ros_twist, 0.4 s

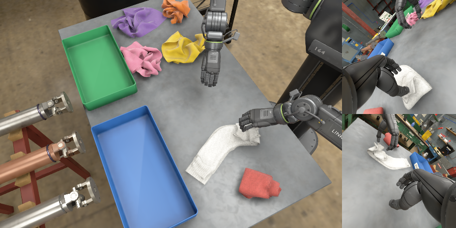R 358 -300 922, 0 0 -100, 79 62 0, 40, tips 13 13 104, 17 66 105, 4 66 106, -10 66 102, -23 68 92. L 401 -83 898, 5 -7 -100, -56 83 -8, 44, tips 13 -11 105, 17 -68 105, 3 -68 105, -10 -68 102, -23 -69 92. Base. Camera 853 2 1679, -32 -36 -88, -70 71 -3

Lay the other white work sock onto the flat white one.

right_twist: {linear: {x: 0.000, y: 0.000, z: 0.000}, angular: {x: 0.00, y: 0.00, z: 0.00}}
right_gripper: {position: 0.040}
right_thumb: {thumb_x: 0.000, thumb_y: 0.000, thumb_z: 0.000}
right_index: {index_x: 0.000, index_y: 0.000, index_z: 0.000}
right_middle: {middle_x: 0.000, middle_y: 0.000, middle_z: 0.000}
right_ring: {ring_x: 0.000, ring_y: 0.000, ring_z: 0.000}
right_little: {little_x: 0.000, little_y: 0.000, little_z: 0.000}
left_twist: {linear: {x: -0.035, y: 0.055, z: -0.048}, angular: {x: -0.48, y: -0.37, z: 0.21}}
left_gripper: {position: 0.044}
left_thumb: {thumb_x: 0.000, thumb_y: 0.000, thumb_z: 0.000}
left_index: {index_x: 0.000, index_y: 0.000, index_z: 0.000}
left_middle: {middle_x: 0.000, middle_y: 0.000, middle_z: 0.000}
left_ring: {ring_x: 0.000, ring_y: 0.000, ring_z: 0.000}
left_little: {little_x: 0.000, little_y: 0.000, little_z: 0.000}
cmd_vel: {linear: {x: 0.000, y: 0.000}, angular: {z: 0.000}}
